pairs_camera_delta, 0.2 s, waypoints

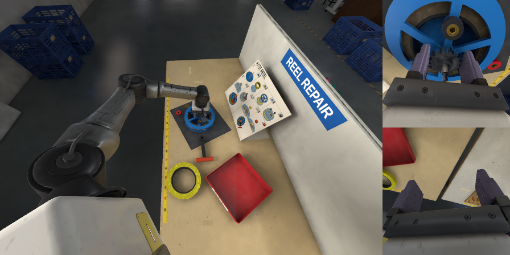R 398 353 237, 0 49 87, 61 69 -39, 94. L 55 -83 810, 0 49 87, -100 -4 2, 53. Head 52 60. Camera 742, 0 -49 -87

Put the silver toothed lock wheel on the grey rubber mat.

R: position x=+0 y=+0 z=+0 | L: position x=+0 y=-13 z=-22 rotation rx=+0.0 ry=-0.1 rz=+0.0 grip=-10 | head pan=-0.2 tilt=+0.0
